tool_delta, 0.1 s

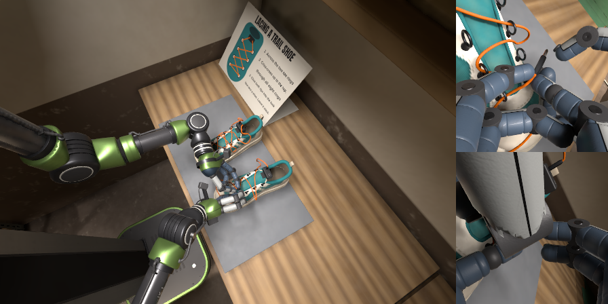R 45 678 155, 87 24 43, 39 -88 -28, 14, tips 0 -16 129, 12 16 131, -12 15 131. L 20 686 181, 65 54 -54, -33 -44 -84, 0, tips 0 7 145, 12 -7 145, -12 22 98. Base. Camera 800, 0 91 41, 100 0 0

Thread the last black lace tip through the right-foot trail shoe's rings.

R500500499500500500501t500500500i500501500m500500500 L500500500t500500500i500502499m500500500 B500500500
